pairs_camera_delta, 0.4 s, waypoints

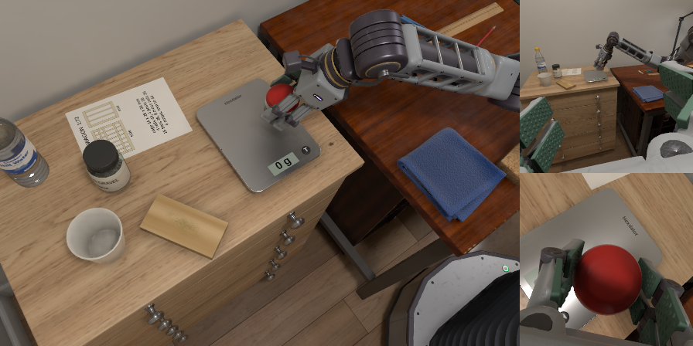R 38 -129 776, -56 22 80, 28 -86 43, 61. L 382 449 266, -35 -80 49, 91 -42 -4, 112. Camera 1536, 7 -43 -90

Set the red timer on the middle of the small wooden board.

R: position x=-89 y=+102 z=-57 rotation rx=+0.6 ry=-4.4 rz=-9.3 grip=-10 | L: position x=+0 y=+0 z=+0 rotation rx=+0.0 ry=-0.1 rz=+0.0
